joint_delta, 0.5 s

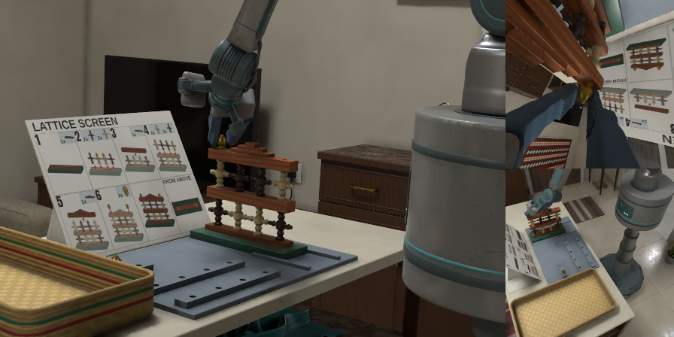R joints 12 58 94 64 -28 -35, 718 -258 1091, 49 -55 -68, 75 66 0, 22. Torso joints 471. Base. Camera -258 1245 1329, 50 -85 -17, -86 -51 5

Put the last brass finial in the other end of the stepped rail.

R496492505509502492508 B500500500
